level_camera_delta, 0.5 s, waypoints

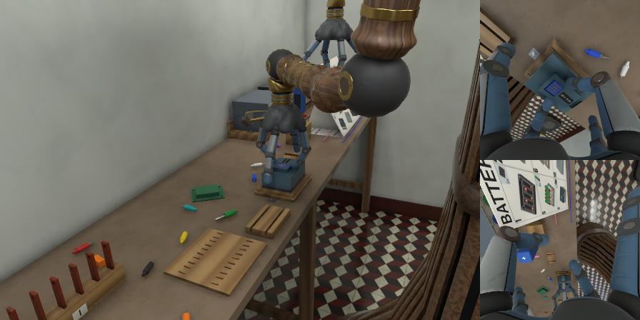R 329 234 1379, 0 100 0, 18 0 -98, 63, tips 0 -42 173, 143 0 160, 0 41 173, -145 0 159. L 106 431 997, 1 100 1, -88 1 47, 43, tips 0 30 177, 116 0 177, 0 -32 177, -116 0 177. Base. Camera 513, -2 39 92, 100 5 0

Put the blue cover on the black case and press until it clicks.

R499500500500500500501t500500500i503500498m500500500r499500498 L501518499499500499486t500469481i501500500m500545469r499500500 B500500500
